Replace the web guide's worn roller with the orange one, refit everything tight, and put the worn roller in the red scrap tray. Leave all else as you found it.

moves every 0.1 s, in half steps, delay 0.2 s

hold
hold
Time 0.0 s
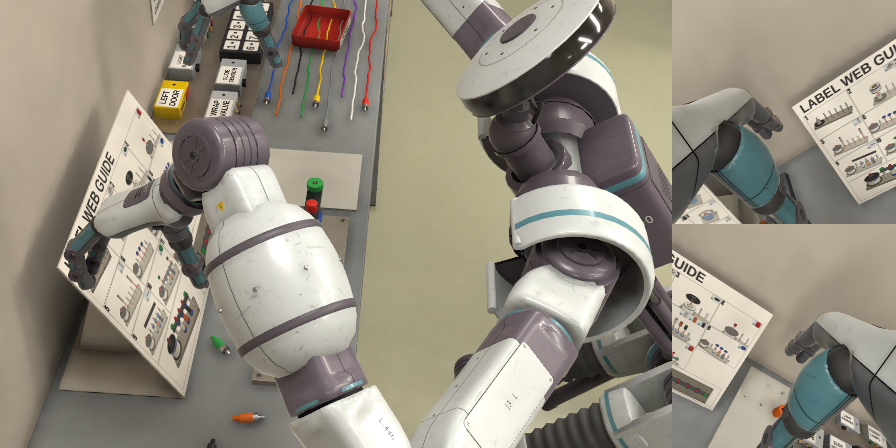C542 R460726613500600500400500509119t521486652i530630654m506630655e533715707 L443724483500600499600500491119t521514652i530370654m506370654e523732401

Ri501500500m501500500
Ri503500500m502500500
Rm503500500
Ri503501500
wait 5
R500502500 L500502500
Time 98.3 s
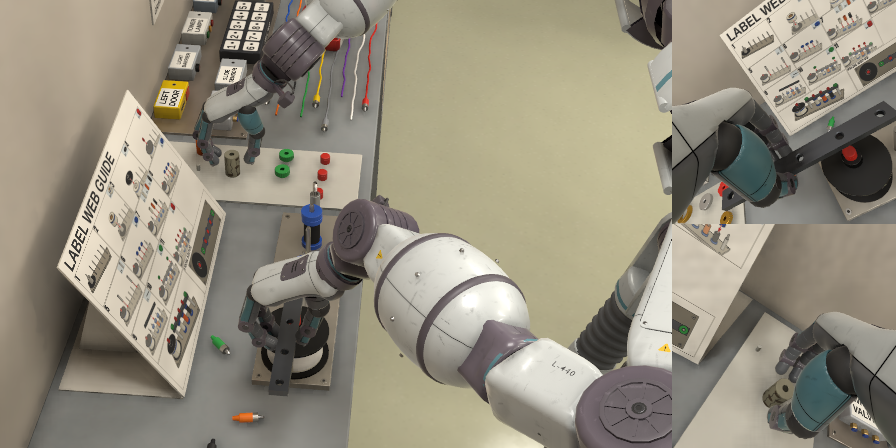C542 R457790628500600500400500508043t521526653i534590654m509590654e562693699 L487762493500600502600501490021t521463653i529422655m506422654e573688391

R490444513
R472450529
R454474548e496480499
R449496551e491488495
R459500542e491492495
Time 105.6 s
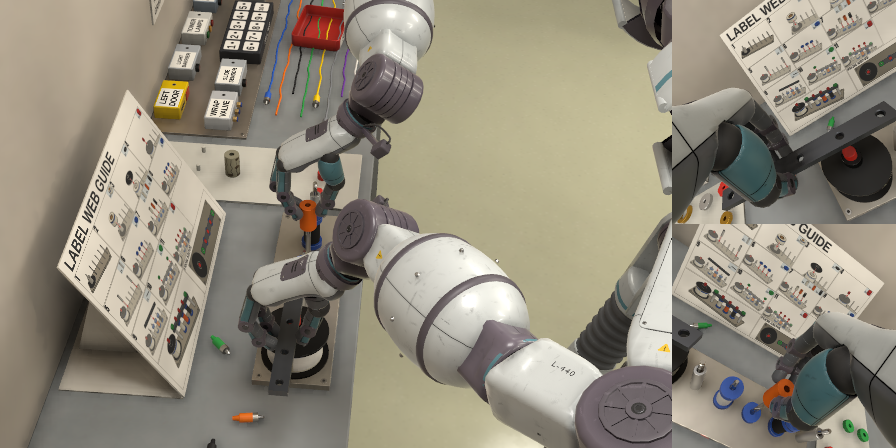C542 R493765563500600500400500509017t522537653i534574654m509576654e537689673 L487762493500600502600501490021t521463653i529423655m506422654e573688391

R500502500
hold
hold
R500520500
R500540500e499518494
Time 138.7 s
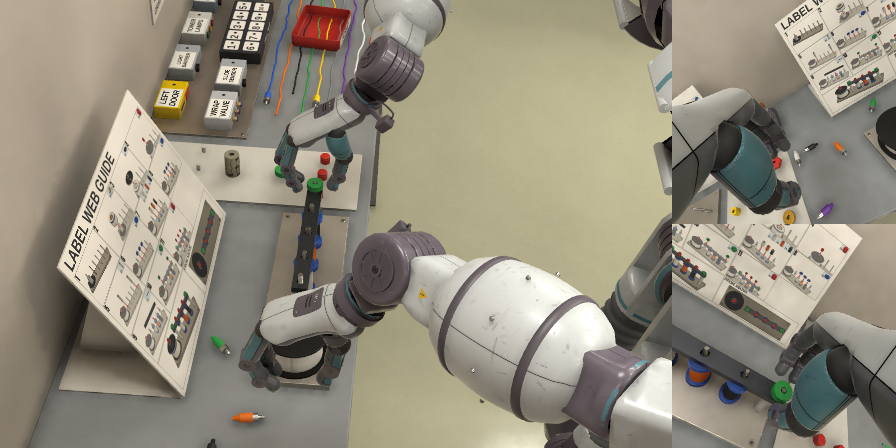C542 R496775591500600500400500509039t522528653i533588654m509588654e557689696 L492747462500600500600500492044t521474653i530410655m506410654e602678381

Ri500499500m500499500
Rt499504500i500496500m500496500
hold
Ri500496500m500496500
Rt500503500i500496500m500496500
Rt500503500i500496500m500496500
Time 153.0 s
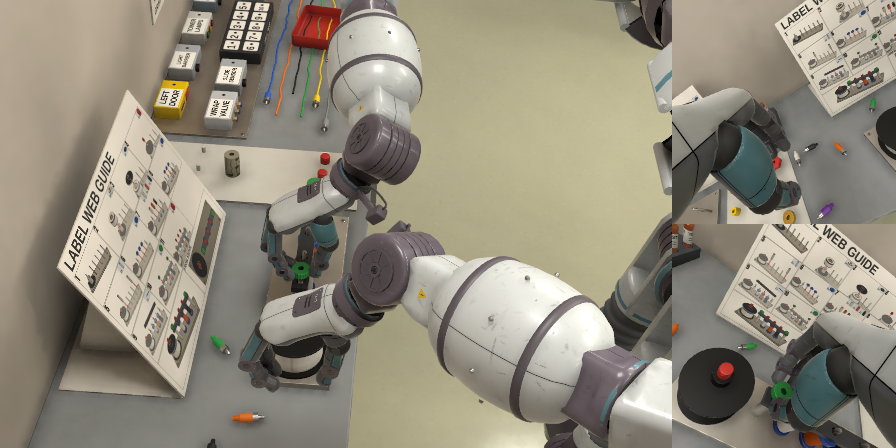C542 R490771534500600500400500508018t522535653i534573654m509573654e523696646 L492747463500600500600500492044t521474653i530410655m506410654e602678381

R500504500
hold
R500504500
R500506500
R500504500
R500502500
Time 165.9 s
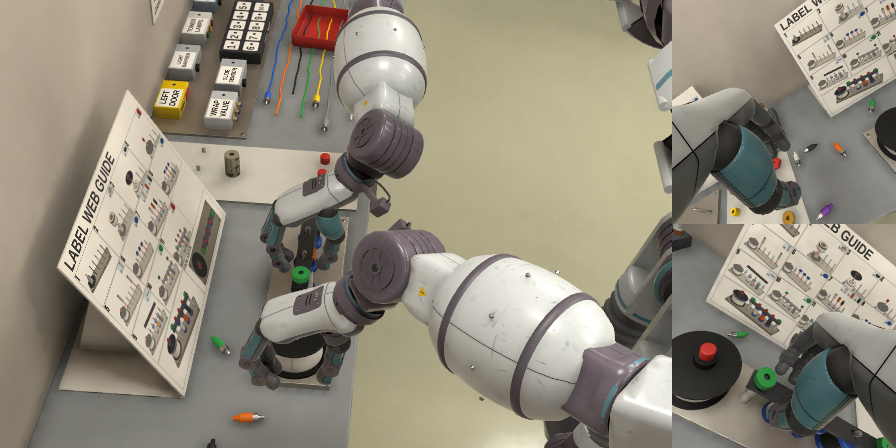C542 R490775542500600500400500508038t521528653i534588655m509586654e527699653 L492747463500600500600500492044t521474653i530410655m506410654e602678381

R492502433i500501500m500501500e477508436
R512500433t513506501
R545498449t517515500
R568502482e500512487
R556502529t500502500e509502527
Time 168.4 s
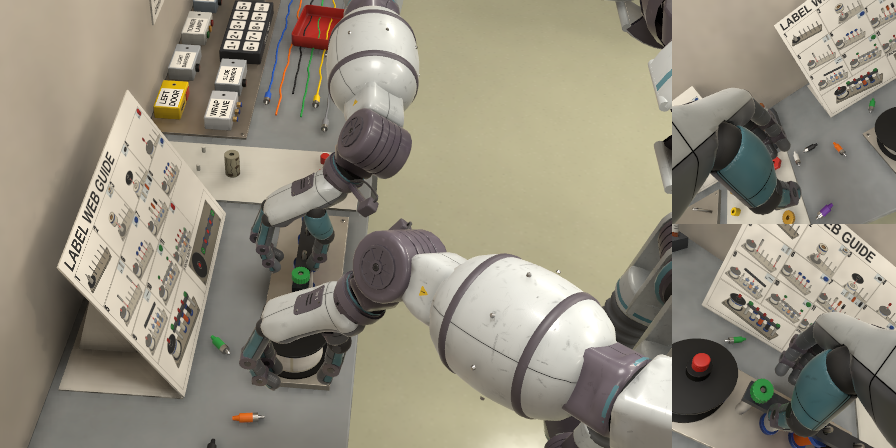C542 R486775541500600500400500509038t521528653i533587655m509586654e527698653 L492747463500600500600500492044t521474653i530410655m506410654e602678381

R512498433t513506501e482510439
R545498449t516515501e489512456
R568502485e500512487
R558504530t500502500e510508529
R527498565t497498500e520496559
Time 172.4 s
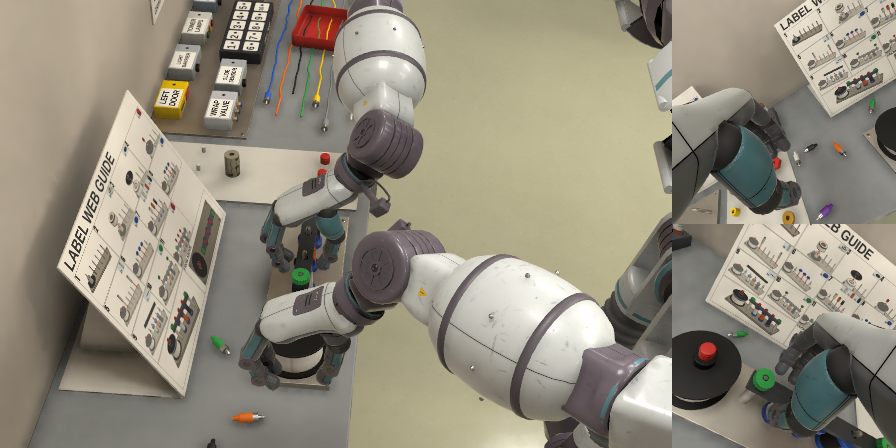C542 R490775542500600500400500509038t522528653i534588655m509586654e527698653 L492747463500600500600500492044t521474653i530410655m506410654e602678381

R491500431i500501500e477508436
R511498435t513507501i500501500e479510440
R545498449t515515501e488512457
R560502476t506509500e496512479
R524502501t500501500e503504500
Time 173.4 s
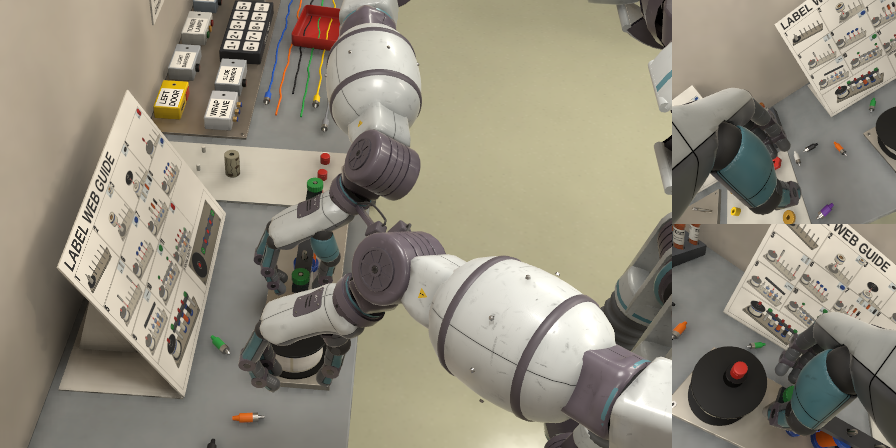C542 R490775532500600500400500509039t522529653i534587655m509588655e523699642 L492747463500600500600500492044t521474653i530410655m506410654e602678381

hold
hold
hold
hold
Rt500504500i500497500m500497500
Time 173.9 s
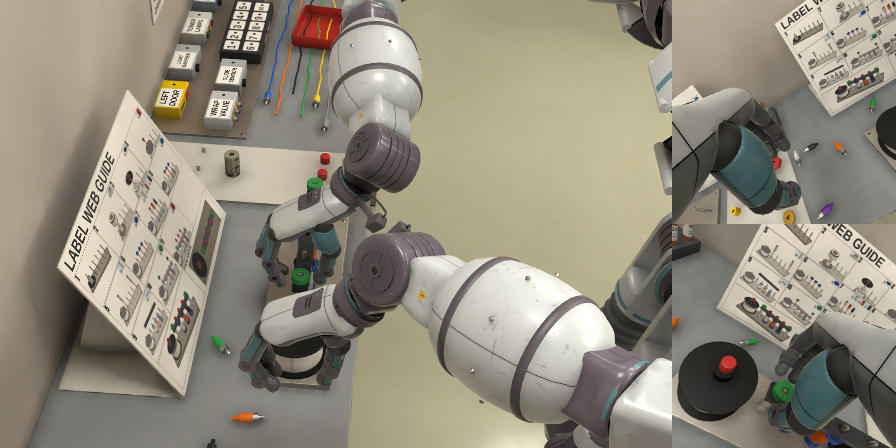C542 R491775534500600500400500509039t521528653i534587655m509588655e524699646 L492747462500600500600500492044t521474653i530410655m506410654e602678381

Rt500506500i500495500m500495500
Ri500495500m500495500
Rt500505500i500495500m500495500
Rt500504500i500495500m500495500
Rt500499500i500495500m500495500
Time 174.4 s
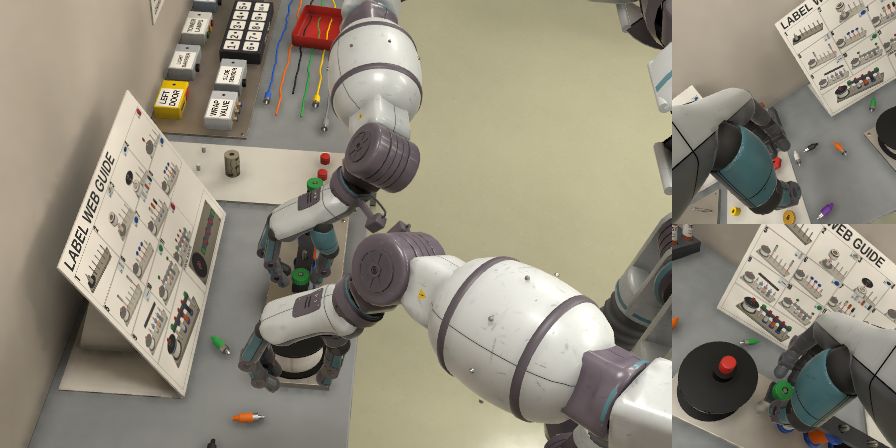C542 R491775534500600500400500509029t521533653i534582655m509583655e524699646 L492747463500600500600500492044t521474653i530410655m506410654e602678381

Ri500494500m500495500
Ri500494500m500499500
Ri500497500
Rt501513497i499496498m500494497
Rt502524493i498491496m499489495
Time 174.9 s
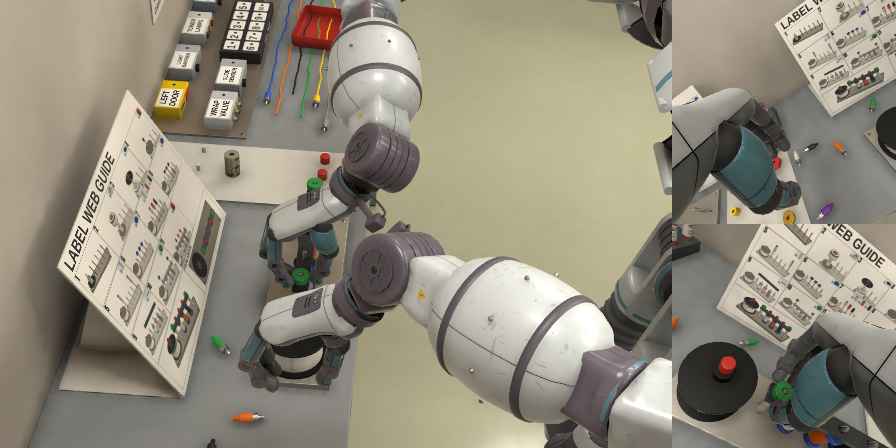C542 R490775534500600500400500509024t521533654i534575655m509578655e524699646 L492747463500600500600500492044t521474653i530410655m506410654e602678381

hold
R500500500500504500500t502524492i498489496m499488495
R499500502500512500500t502523493
R499498502500518500500e494504482
R499498502500522500500
R500500500502522501500
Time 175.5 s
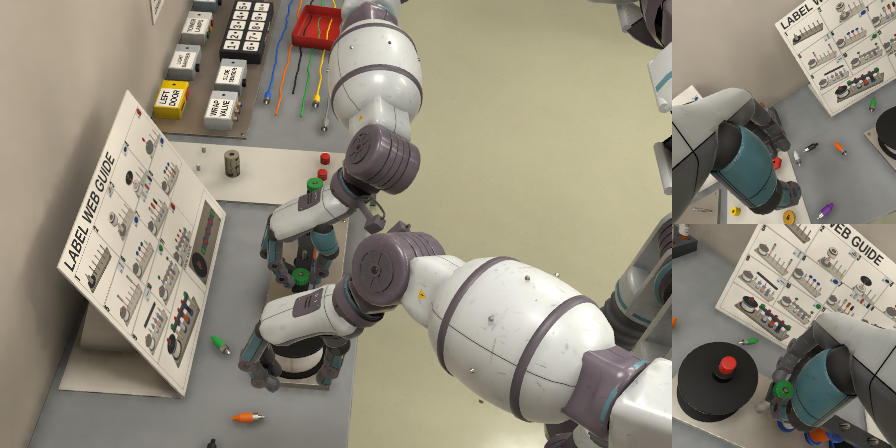C542 R491775534500600500401500512019t522537653i533575654m509577654e524700645 L492747463500600500600500492044t521474653i530410655m506410654e602678381

R500498500502522501500
R502498501500522500500t503527491i498488496m499487495
R500500503500524500500t504530489i498486495m499485493
R500500503501522498500t505533488i498485494m499482492e496506479
R502500501500500500500t506533488
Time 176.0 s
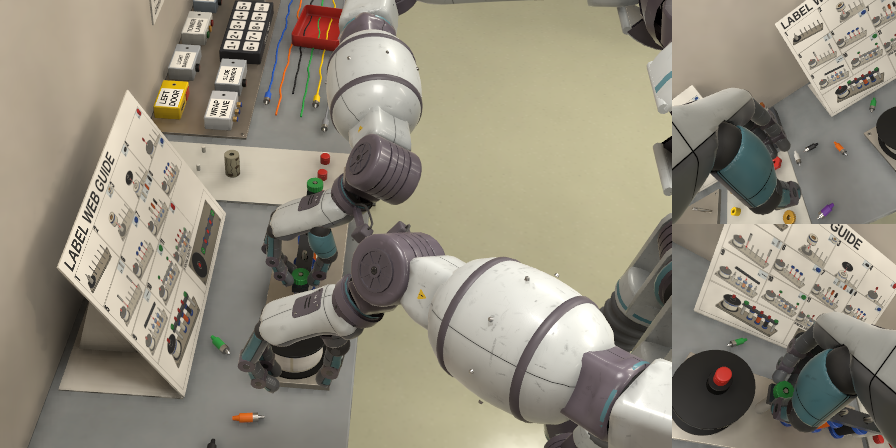C542 R491775534500600499405500531019t520536653i533574654m509578655e523703640 L492747462500600500600500492044t521474653i530410655m506410654e602678381

Ri497487495
Rt507533488
hold
hold
Rt506530490i497488496m498483493
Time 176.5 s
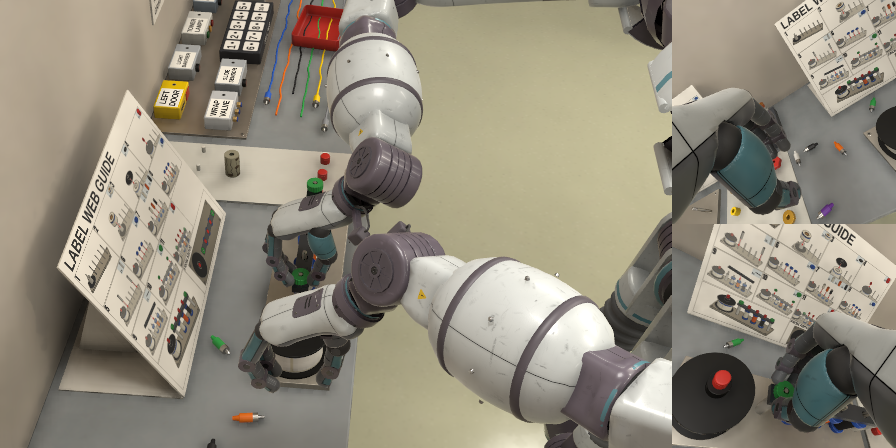C542 R491775534499600499406499534018t519537653i534573654m510578655e523703639 L492747463500600500600500492044t521474653i530410655m506410654e602678381

Rt503514496i499495498m499492497
Rt500499500i501500500m501500500
Ri500501500m501500500
Rt500499500m500501500
R500500500i499501500m500501500
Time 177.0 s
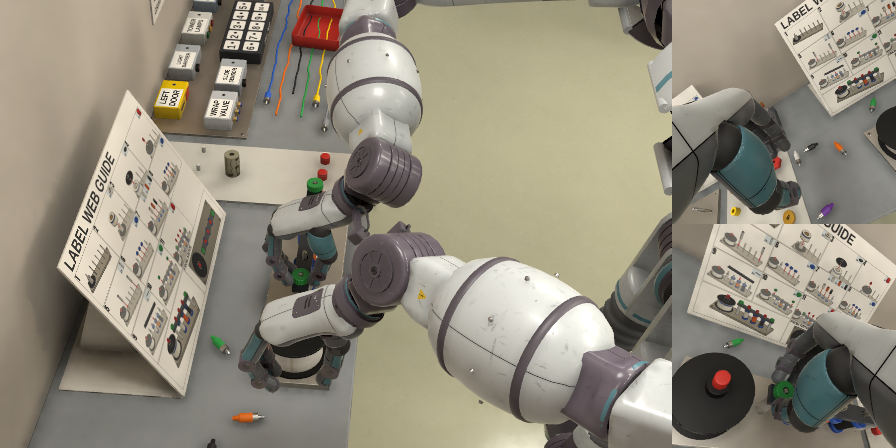C542 R491775534499600499406499534021t519535653i535574654m510579655e523703639 L492747463500600500600500492044t521474653i530410655m506410654e602678381

Rt500499500i500501500m500502500
Rt500495500i500506500m500506500
Rt501493500i500512500m499508499
Rt502495500m499505499
Rt502499500i500505500
hold
R500500500500498500500t501502500
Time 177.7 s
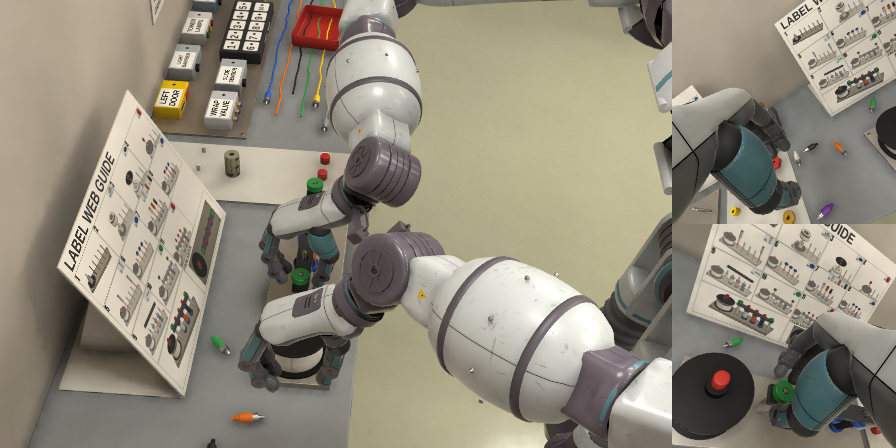C542 R491775534499600499406500535038t520528653i534586654m509587654e523703639 L492747463500600500600500492044t521474653i530410655m506410654e602678381

R500500500500494500500
R500498500500486500500
R500498503500476500500
R500498503501470498500
R500498503500472497500
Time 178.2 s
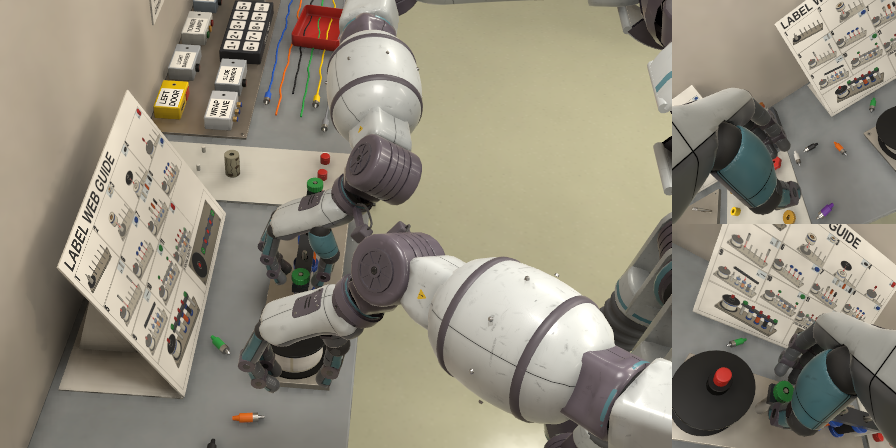C542 R491775534499600500404500528036t522530653i534586654m509587654e523703640 L492747462500600500600500492044t521474653i530410655m506410654e602678381

R500498500498478499500
R499500502498486499500
hold
hold
hold
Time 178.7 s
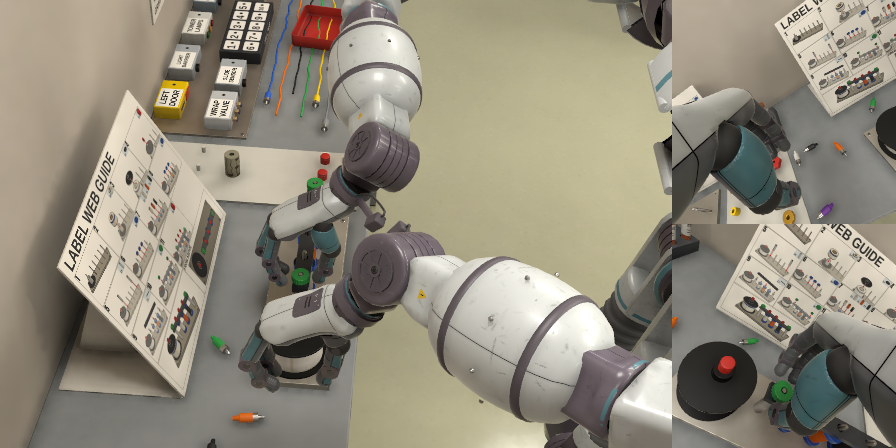C542 R491775535501600500400501509036t522530653i534586654m509587654e524700646 L492747463500600500600500492044t521474653i530410655m506410654e602678381

Rt500501500i499498500m500498500
Rt500504500i499496500m500496500
Ri500496500m500496500
Rt500504500i500496500m500496500
Rt500503500i500496500m500496500
Rt500498500i500496500m500496500
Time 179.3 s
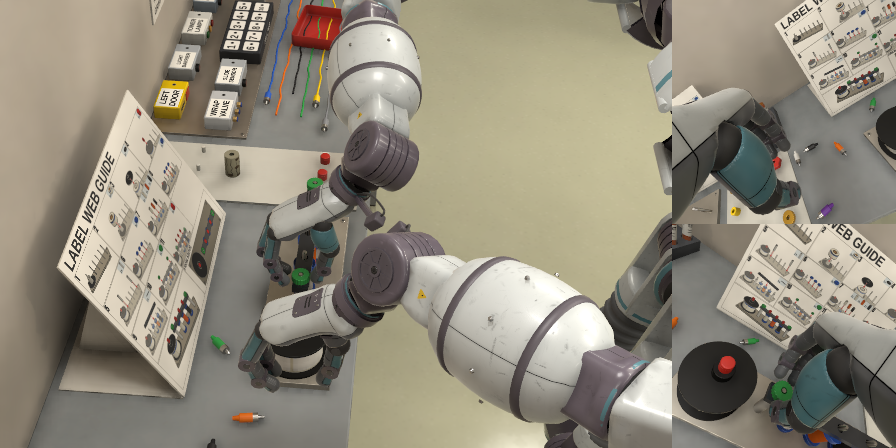C542 R491775535501600500400501509029t522533653i534582654m509583654e524700647 L492747463500600500600500492044t521474653i530410655m506410654e602678381

Ri500496500m500496500
Rt500498500i500496500m500496500
Ri500496500m500495500
Rt500501500i500499500m500499500
Rt501515497i499494498m499494497
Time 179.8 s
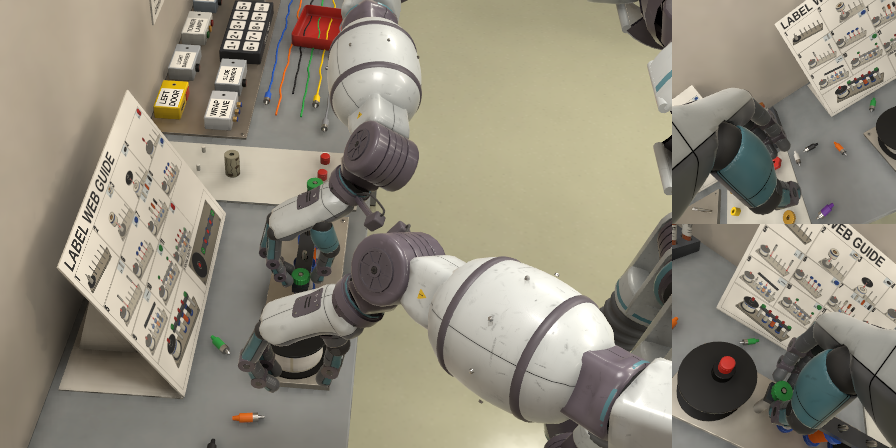C542 R491775535501600500400501509025t522532653i534577655m509577654e524700647 L492747463500600500600500492044t521474653i530410655m506410654e602678381

R503500500t502527492i498489496m499489495
R503500500500502500500t503533488i498485494m499485493
R500498500500510500500
R500498500500518500500t504531489i497483494m499483493
R498498499500522500500e492506478
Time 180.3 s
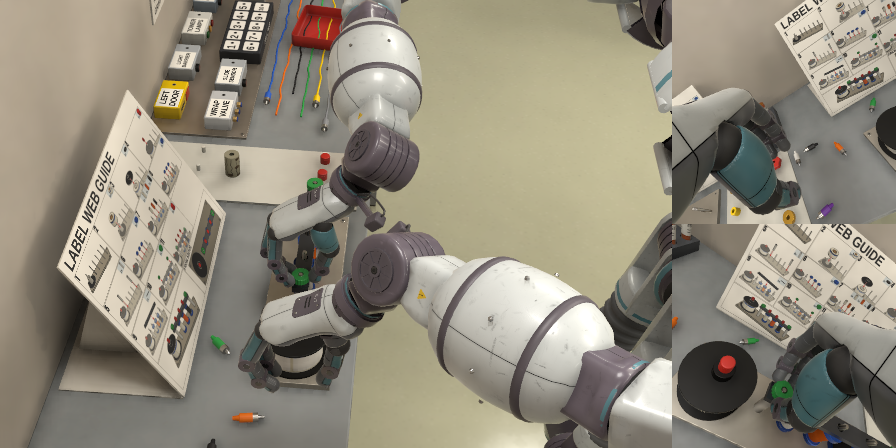C542 R491775535501600500400501510018t521537652i534575654m509576654e524700646 L492747463500600500600500492044t521474653i530410655m506410654e602678381

R498498499502524501500m499484493
R500498500502524501500
R500498500500522500500
R500498500500522500500
R500498500500522500500
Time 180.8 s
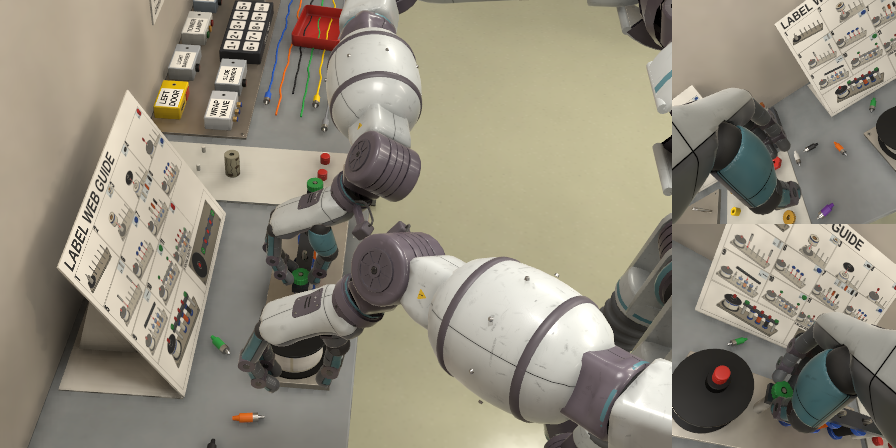C542 R491775535500600500404500529018t521536652i534574654m508575654e523703642 L492747462500600500600500492044t521474653i530410655m506410654e602678381

R500498500501522498500e494506475
R500498500501522498500
R500498500502522501500e494504475
R500498500502524501500e490488474
R500498500502524501500e488476473
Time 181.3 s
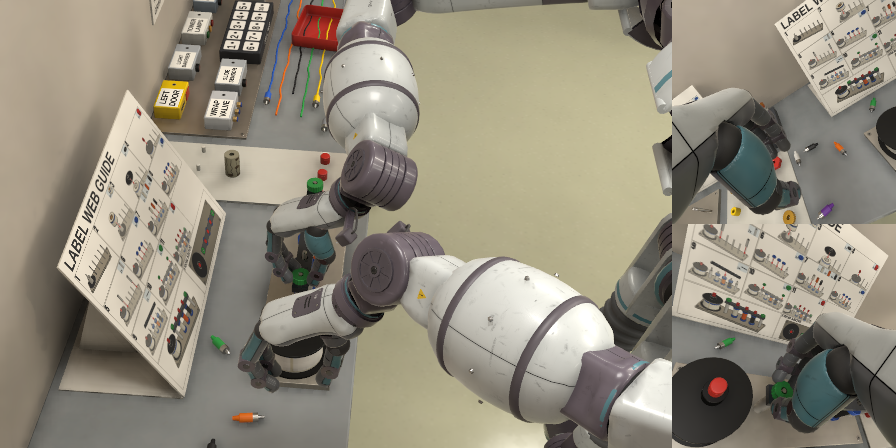C542 R491775535501600499412501547018t520536652i534574654m508575654e522705637 L492747462500600500600500492044t521474653i530410655m506410654e602678381

R500498500500522500500e490480474
R500498500501522498500e489480476
R500498500501522498500t507532488e487470474
R500498500500524500500e487462472
R500498500500524500500e490468474
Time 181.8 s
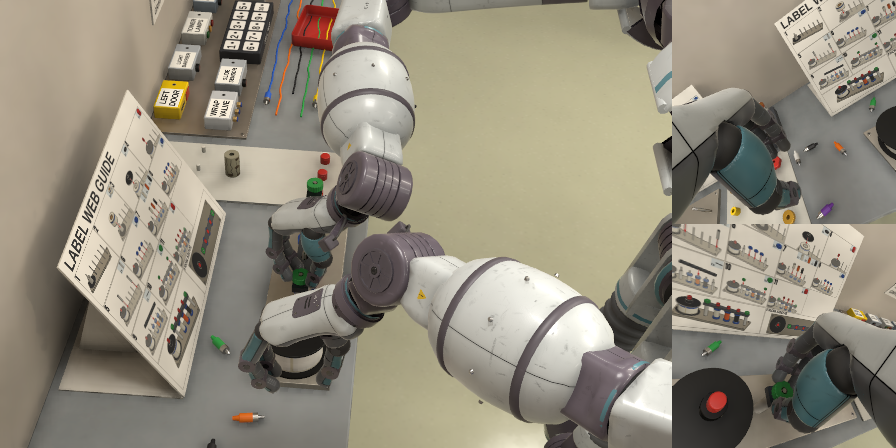C542 R491775535501600500423501564018t520536652i534574654m508575654e520702630 L492747463500600500600500492044t521474653i530410655m506410654e602678381

R500498500501522498500e493482477
R499498502501520498500e493482479
R499498502500516500500e494482482
R500498500500512500500
R500498503500508500500e497490490
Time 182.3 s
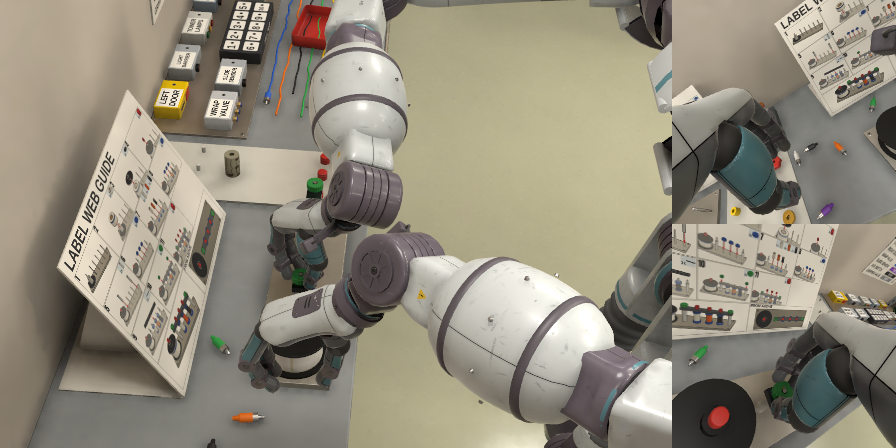C542 R491775534501600500436501577018t520536652i534574654m508575654e517695624 L492747462500600500600500492044t521474653i530410655m506410654e602678381

R500498503500508500500e496492492
R500498500500508500500
R500498500500508500500
hold
hold
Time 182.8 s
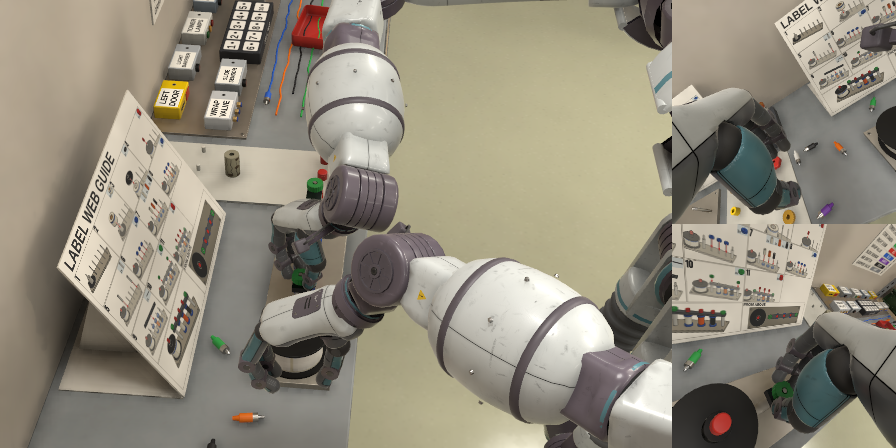C542 R491775534500600499442501581018t519536652i534574654m508575654e516693622 L492747462500600500600500492044t521474653i530410655m506410654e602678381

R502498501501508498500e499492492
R500498503501514498500t509532489e498488486
R500498503500518500500e497484485
R502498501500518500500e497486485
R502498501500518500500e495486483
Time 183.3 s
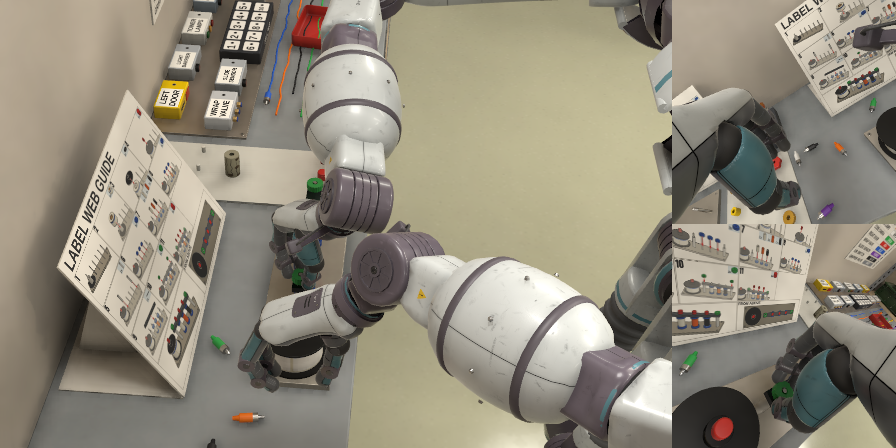C542 R491775534501600500448501585018t520536652i534573654m508575654e516692620 L492747462500600500600500492044t521474653i530410655m506410654e602678381

R500498503500518500500e495484483
R502498501500518500500e497484485
R502498501500518500500e497486485
R502498501500518500500e497486485
R502498501501516498500e497486485
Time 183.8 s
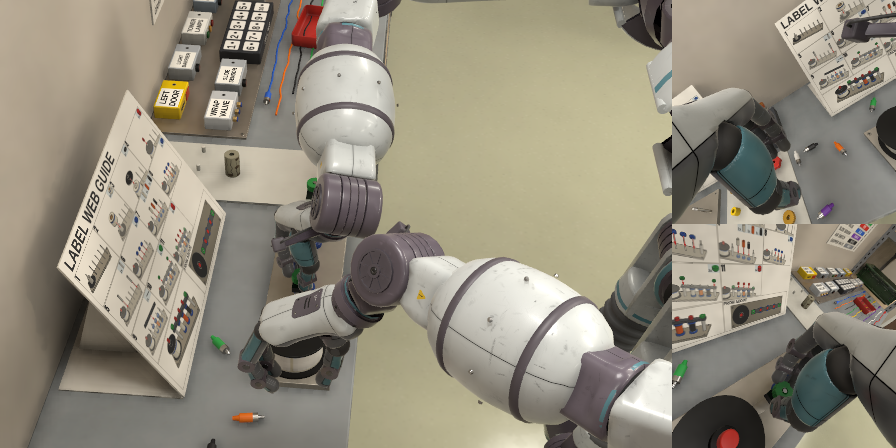C542 R491775534500600499461501592017t522537653i534573654m508575654e515688617 L492747462500600500600500492044t521474653i530410655m506410654e602678381

R502498501501512498500
hold
hold
hold
R502500501500500500500
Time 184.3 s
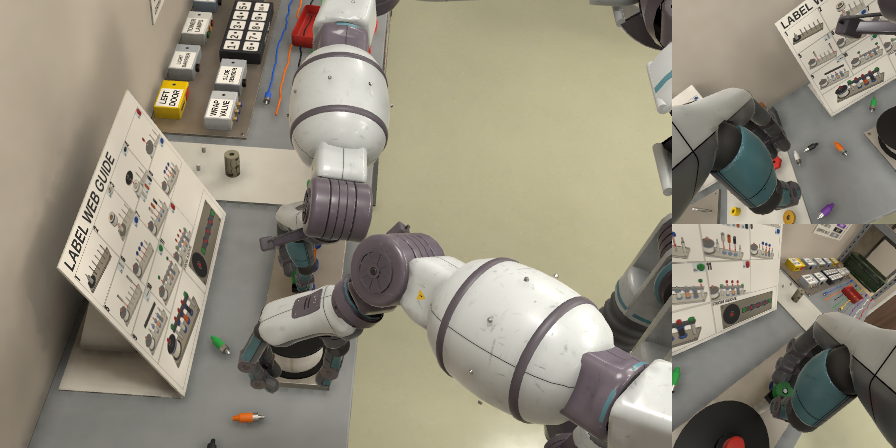C542 R490775534501600500470500595017t522537653i534573654m508575654e515686614 L492747462500600500600500492044t521474653i530410655m506410654e602678381

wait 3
Rt505527491i497487495m500486494
Rt502512497i499495498m500494498
Rt500499500i500501500m499500500
Rm499500500
Ri500501500m500501500
Rt501500500
Rt501499500i500502500m500503500
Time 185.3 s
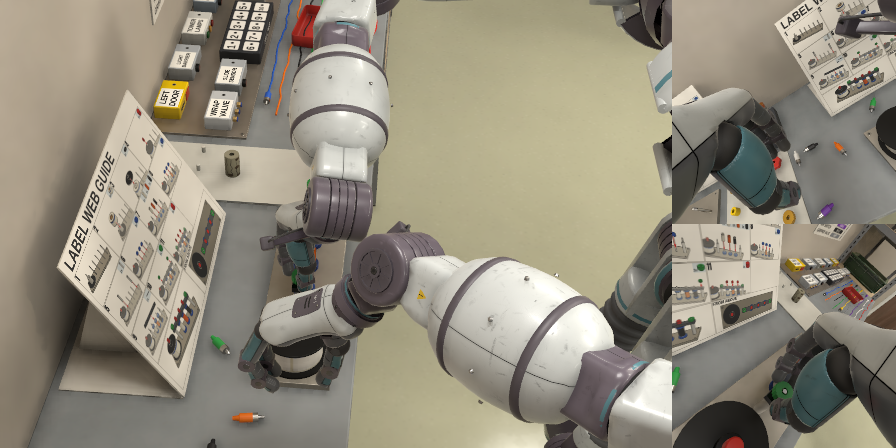C542 R490775535501600500470500595021t521534653i534575654m508577655e515686614 L492747463500600500600500492044t521474653i530410655m506410654e602678381

Rt500496500i499507500m500507500
Rt500496500i499509500m501506500
Rt500498500
R500498500t500501500i500502500
R500478503e499480504
R500454510e498440506
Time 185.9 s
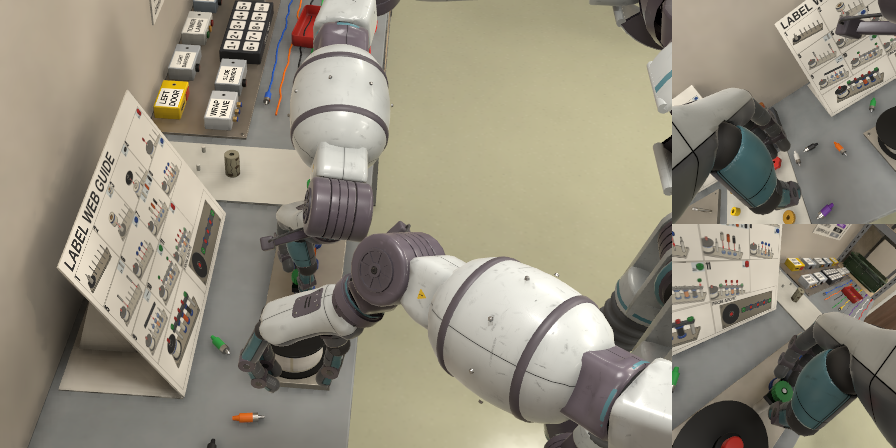C542 R491775535501600500470500595033t521530653i534584654m509583655e515686614 L492747463500600500600500492044t521474653i530410655m506410654e602678381

R503448525500492500500t500501500e498424522 L500498500
R507464539500480500500e504440544
R511486560500470500500e509464569
R510492574500464500500e516466586
R513498584500462500500e521468596
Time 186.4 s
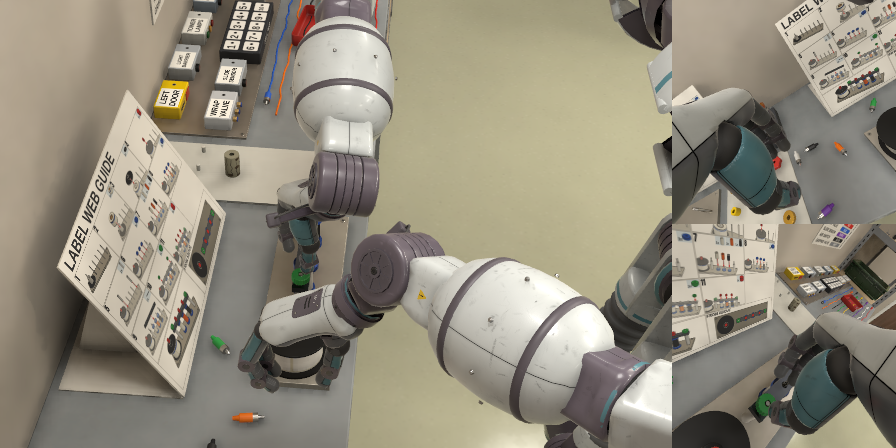C542 R491767539501600500464500593031t521532653i534583654m509584655e515675619 L492747462500600500600500492044t521474653i530410655m506410654e602678381

R515502584498462499500e526470600
R513498584500462500500e533468603
R513498584500460500500e539472605
R515500584500460500500e547488614
R515504584500462497500
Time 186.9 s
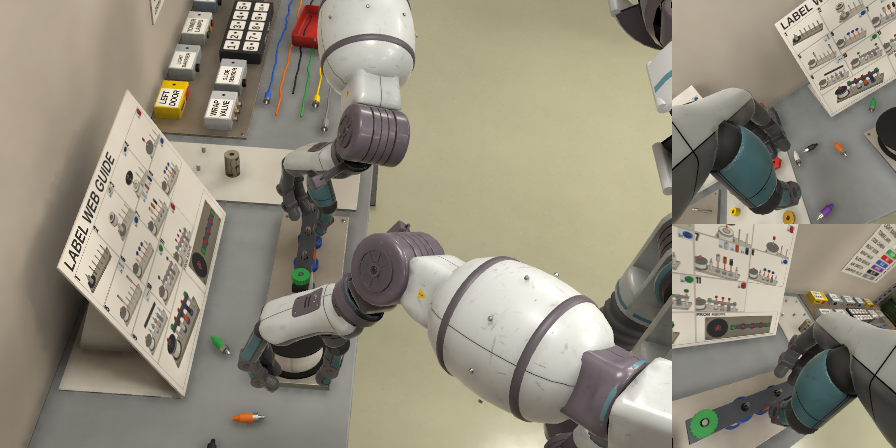C542 R494766559500600500435500576031t521532653i534583654m509584655e521666643 L492747463500600500600500492044t521474653i530410655m506410654e602678381

R514500585498462499500
R513500584498462499500e571478610
R515500581500462500500e575480608
R513500577499462502500e580482602
R513506567497460500500e582498596
